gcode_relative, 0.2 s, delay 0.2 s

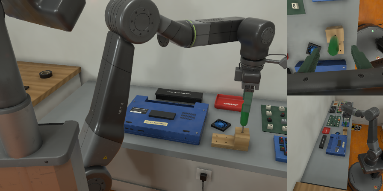R 267 -493 993, 0 1 -100, -95 30 0, 68. Base. Camera -486 -192 1438, 88 3 -47, 0 -100 -5

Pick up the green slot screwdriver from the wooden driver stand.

G91 G1 X0.1 Y-0.8 Z-24.0
